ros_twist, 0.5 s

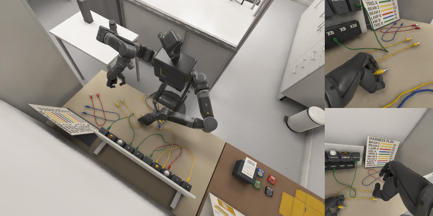R 472 -170 322, 16 22 -96, 82 -58 0, 13, tips 17 27 106, 17 66 108, 6 44 74, -10 40 66, -21 39 59. L 443 -17 -3, -23 -48 -85, -90 43 0, 12, tips 17 -28 106, 17 -66 108, 7 -43 74, -10 -40 66, -22 -39 59. Base. Camera 813 261 1105, -42 -15 -89, -51 86 9

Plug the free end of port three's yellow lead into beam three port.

right_twist: {linear: {x: 0.000, y: 0.000, z: 0.000}, angular: {x: 0.00, y: 0.00, z: 0.00}}
right_gripper: {position: 0.013}
right_thumb: {thumb_x: 0.000, thumb_y: 0.000, thumb_z: 0.000}
right_index: {index_x: 0.000, index_y: 0.000, index_z: 0.000}
right_middle: {middle_x: 0.000, middle_y: 0.000, middle_z: 0.000}
right_ring: {ring_x: 0.000, ring_y: 0.000, ring_z: 0.000}
right_little: {little_x: 0.000, little_y: 0.000, little_z: 0.000}
left_twist: {linear: {x: 0.000, y: 0.000, z: 0.000}, angular: {x: 0.00, y: 0.00, z: 0.00}}
left_gripper: {position: 0.002}
left_thumb: {thumb_x: 0.002, thumb_y: -0.010, thumb_z: 0.000}
left_index: {index_x: 0.004, index_y: 0.018, index_z: 0.001}
left_middle: {middle_x: 0.000, middle_y: 0.000, middle_z: 0.000}
left_ring: {ring_x: 0.000, ring_y: 0.000, ring_z: 0.000}
left_little: {little_x: 0.000, little_y: 0.000, little_z: 0.000}
cmd_vel: {linear: {x: 0.000, y: 0.000}, angular: {z: 0.000}}
